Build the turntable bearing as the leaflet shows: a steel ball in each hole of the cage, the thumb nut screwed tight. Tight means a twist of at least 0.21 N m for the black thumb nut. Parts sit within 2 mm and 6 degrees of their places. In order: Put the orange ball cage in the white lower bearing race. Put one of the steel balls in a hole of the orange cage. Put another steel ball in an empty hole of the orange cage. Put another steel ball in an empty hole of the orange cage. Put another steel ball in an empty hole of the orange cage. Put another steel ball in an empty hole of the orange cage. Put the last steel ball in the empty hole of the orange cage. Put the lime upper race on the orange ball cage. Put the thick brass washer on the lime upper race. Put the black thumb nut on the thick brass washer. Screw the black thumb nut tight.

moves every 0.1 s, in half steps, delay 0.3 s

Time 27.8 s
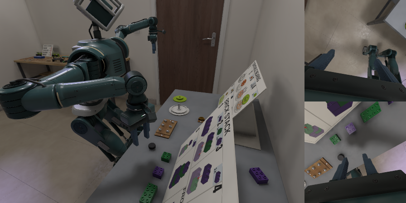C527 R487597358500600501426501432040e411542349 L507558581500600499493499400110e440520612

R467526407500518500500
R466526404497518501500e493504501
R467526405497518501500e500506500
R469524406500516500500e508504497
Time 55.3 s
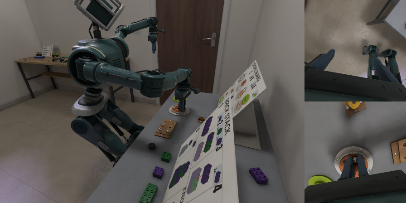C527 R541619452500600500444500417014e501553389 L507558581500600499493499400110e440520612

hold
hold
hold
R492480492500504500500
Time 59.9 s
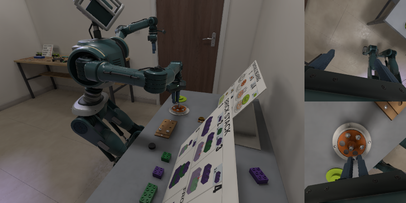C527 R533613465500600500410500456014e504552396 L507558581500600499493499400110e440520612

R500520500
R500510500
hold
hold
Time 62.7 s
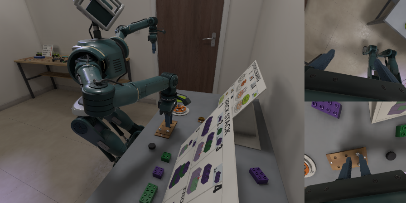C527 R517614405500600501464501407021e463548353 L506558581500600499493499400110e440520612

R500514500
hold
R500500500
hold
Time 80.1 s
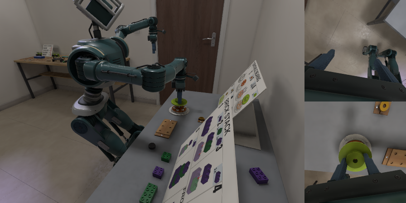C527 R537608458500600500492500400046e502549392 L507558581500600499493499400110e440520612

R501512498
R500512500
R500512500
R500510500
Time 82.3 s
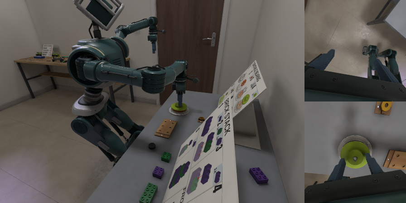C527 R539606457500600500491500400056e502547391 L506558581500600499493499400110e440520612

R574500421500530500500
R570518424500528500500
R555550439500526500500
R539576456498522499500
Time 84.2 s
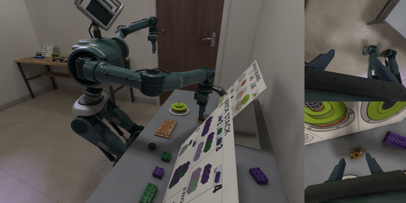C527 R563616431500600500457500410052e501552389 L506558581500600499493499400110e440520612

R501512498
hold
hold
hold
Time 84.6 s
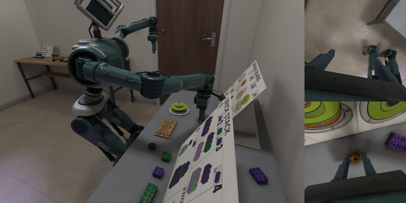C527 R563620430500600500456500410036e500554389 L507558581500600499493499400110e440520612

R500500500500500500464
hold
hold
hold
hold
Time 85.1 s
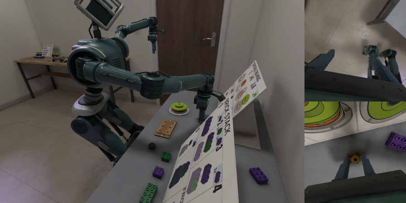C527 R563621430500600500457500410028e500554389 L507558581500600499493499400110e440520612

hold
R498486504
R495462507
R482448521
R464446543
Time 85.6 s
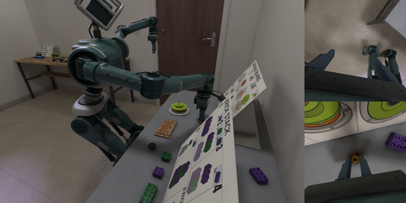C527 R563620430500600500457500410023e500554389 L507558581500600499493499400110e440520612

R445458561
R436476572
R435492574
R434496576
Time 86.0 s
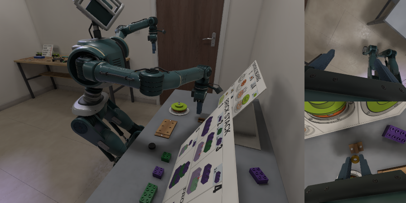C527 R557609437500600500456500410023e500549387 L507558581500600499493499400110e440520612

R443496565
R458498547
R474500530
R488500512
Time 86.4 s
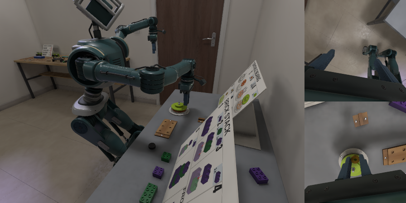C527 R542607453500600500457500410023e501549390 L507558581500600499493499400110e440520612

hold
R500500500
hold
R500502500
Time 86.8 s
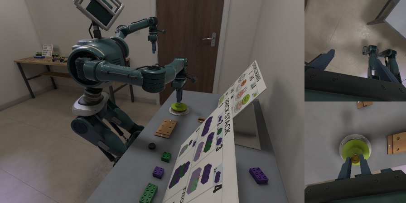C527 R537607458500600500456500410023e502549392 L507558581500600499493499400110e440520612

R500508500
R500512500
R500512500
R500510500
R500510500
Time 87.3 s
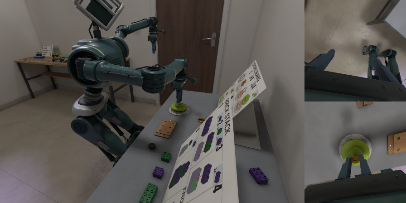C527 R537608458500600500456500410023e502549392 L507558581500600499493499400110e440520612

R500510500
R500512500
R500510500
hold
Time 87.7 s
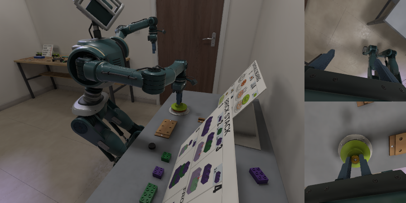C527 R537611458500600500457500410023e502551392 L507558581500600499493499400110e440520612

hold
R500500500500500500515
R500500500500500500509
hold
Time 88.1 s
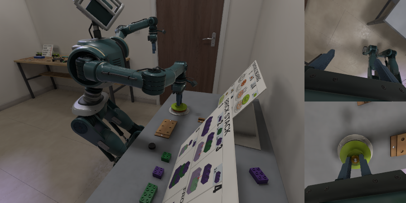C527 R537612458500600500457500410023e502552392 L507558581500600499493499400110e440520612

hold
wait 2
R496474494500500500514
R490448483e493466477
R475448452500494500500
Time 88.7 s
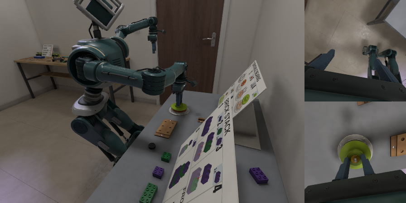C527 R537612458500600500457500410032e502552392 L507558581500600499493499400110e440520612

R458466422500488500500
R450482406500486500500
R447494402500486500500
R446500404499486502500
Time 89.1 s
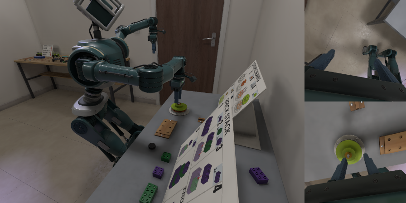C527 R532602448500600500461500408046e497546381 L507558581500600499493499400110e440520612

R446502404499486502500
R446502404501486503500
R446502404499486502500
R448502405500486500500
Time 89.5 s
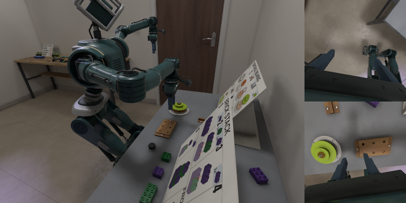C527 R522601430501600500469500405046e485545367 L507558581500600499493499400110e440520612

R448500403500486500500
R447500402499486502500
R447506407499486502500
R452526416499486502500
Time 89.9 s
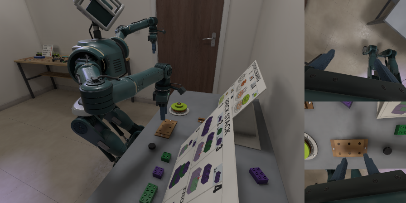C527 R509602405501600501481501402046e457545350 L507558581500600499493499400110e440520612

R459546425499488502500
R475554452
R490550478498498499500
R496530494
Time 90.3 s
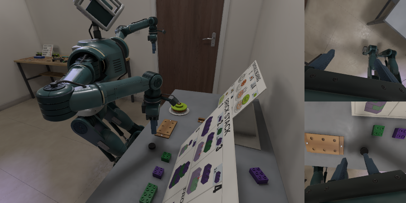C527 R499607387500600501491501400046e435545346 L506558581500600499493499400110e440520612

R498508499500500500500
R500500500
hold
hold
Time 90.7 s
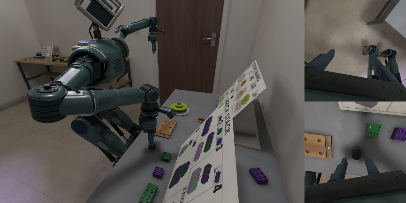C527 R497614384500600500492500400046e433545346 L507558581500600499493499400110e440520612

hold
R499518497
R498536495
R498536495
R499528497
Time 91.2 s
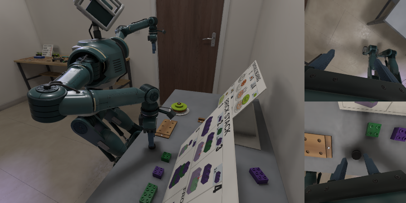C527 R497616383500600500492500400046e433545346 L506558581500600499493499400110e440520612

R500516500
hold
hold
hold
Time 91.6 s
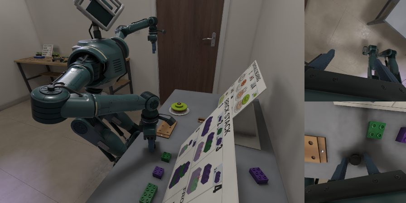C527 R497622383500600500492500400046e434546346 L507558581500600499493499400110e440520612

hold
hold
R501498498
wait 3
R500500500500500500460
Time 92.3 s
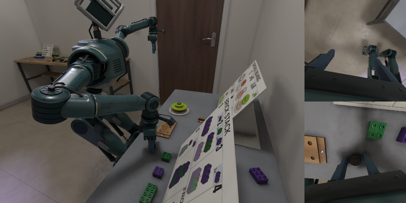C527 R497622383500600500492500400046e434546346 L507558581500600499493499400110e440520612

R500500500500500500460
R500500500500500500460
R500500500500500500465
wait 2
R501486503
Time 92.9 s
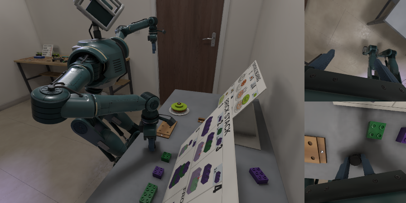C527 R497622383500600500492500400031e434546346 L507558581500600499493499400110e440520612

R503462508
R515448526500496500500
R531448555500486500500e554498502
R543460576500478500500e584496508
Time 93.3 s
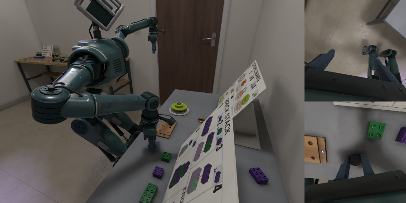C527 R497619383500600500492500400030e434546346 L507558581500600499493499400110e440520612

R547478586500476500500e600502520
R548490589500476500500
R549494592500474500500
R551494592500474500500
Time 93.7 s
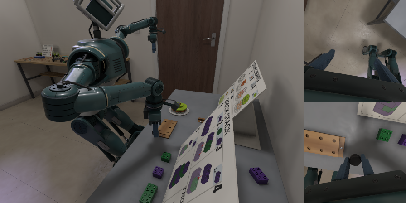C527 R504609396500600500504500400030e450545348 L507558581500600499493499400110e440520612

R551494592500476500500
R549494592501476498500e591500557
R550494590503474499500e584496563
R550494590503474499500
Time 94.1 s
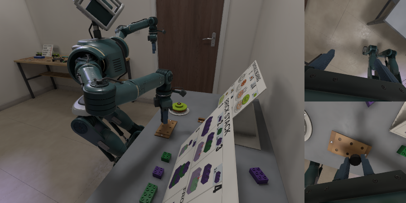C527 R515608416499600499523500403030e473548358 L507558581500600499493499400110e440520612

R551492592501476498500
R549492592500476500500
R550494590500476500500
R542494578501478498500
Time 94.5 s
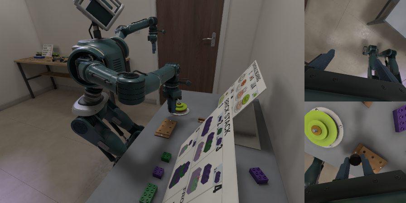C527 R526607437500600500541500409030e491547373 L507558581500600500493500400110e440520612

R533496560501482498500
R520498535501490498500
R509498515
hold
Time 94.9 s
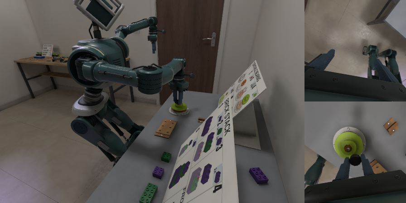C527 R536605455500600500557500418030e501547390 L507558581500600500493500400110e440520612

hold
hold
hold
hold
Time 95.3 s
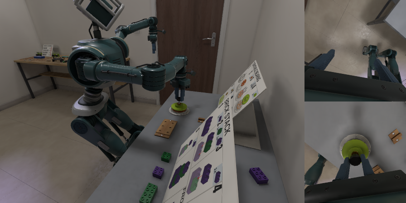C527 R538605458500600500559500419030e502547391 L507558581500600499493499400110e440520612

R498502499
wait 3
R502502501
R502508501
R502512501
R500512500
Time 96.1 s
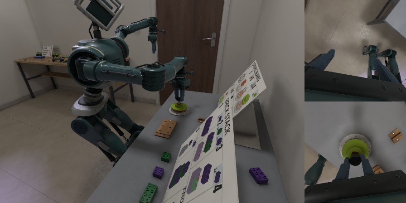C527 R537605458500600500559500419030e502547391 L507558581500600499493499400110e440520612

R500510500
R500510500
R500508500
hold
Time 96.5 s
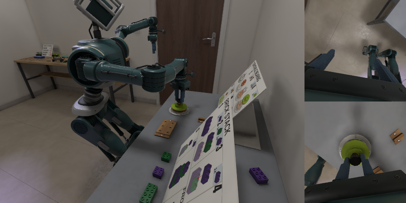C527 R538608458500600500559500419030e502549392 L507558581500600499493499400110e440520612

hold
R501506498500542500500
R501506498500586500500
R501506498500604500500
R501506498498606499500
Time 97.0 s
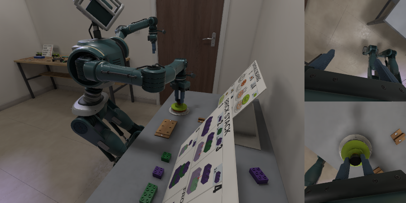C527 R538608458500600500556500417030e502549392 L506558581500600499493499400110e440520612

R501506498498604499500
R501506498500604500500
R501506498500604500500e500500500
R501506498498604499500
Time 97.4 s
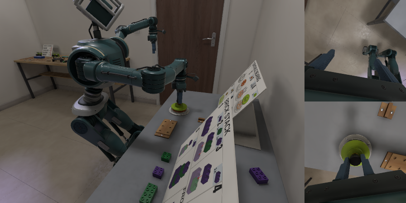C527 R538608458500600500483500401030e502550391 L506558581500600499493499400110e440520612

R500506500498604499500
R500506500498604499500
R500506500500604500500
R500506500500602500500
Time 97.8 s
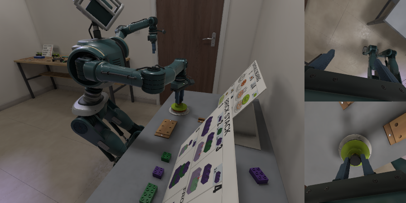C527 R537608458500600500418500442030e502550391 L506558581500600499493499400110e440520612

R502506501500604500500
R502506501500604500500
R502506501498602499500
R502506501498602499500
